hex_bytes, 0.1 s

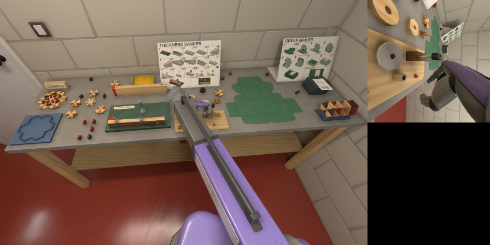R 125 742 589, 42 74 -52, 77 0 63, 14, tips 15 24 122, 15 71 123, 7 36 87, -8 31 79, -18 32 71. Base. Camera 829, 0 80 60, 100 0 0

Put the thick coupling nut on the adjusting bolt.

8BD7CB7DA7C87DC7B1D76800800800800800800800800800800800800800800800800800800
